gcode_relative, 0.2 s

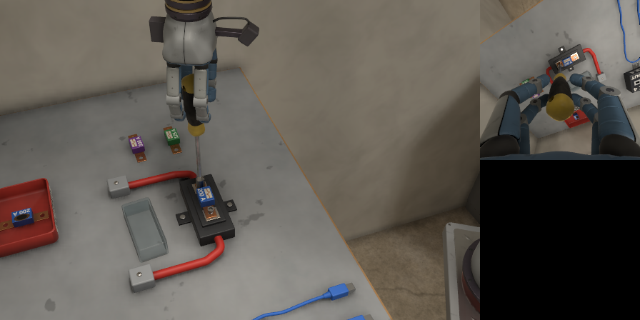R 848 -21 219, 1 0 -100, -12 99 0, 30, tips 19 -23 147, 18 23 146, -18 23 147, -18 -23 147. Base. Camera 643 572 715, 16 -69 -70, -97 -23 0

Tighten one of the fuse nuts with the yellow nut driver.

G91 G1 X0.0 Y0.0 Z0.0 A0.0 B0.0 C0.0 S29.8
